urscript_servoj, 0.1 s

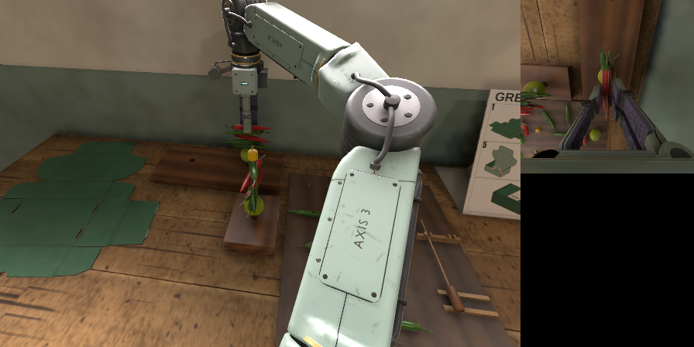R joints 24 115 -88 66 -67 101 -48, 809 128 1032, 0 0 -100, 100 6 0, 17. Torso joints 619. Base. Camera 240 12 1358, 75 11 -65, 15 -99 0
servoj([0.4113, 2.0144, -1.5444, 1.1495, -1.1692, 1.7656, -0.8410])
rq_move(219)
set_torso([0.619])
set_base([0.000, 0.000, 0.0000])

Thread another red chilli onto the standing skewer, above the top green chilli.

rq_move(198)
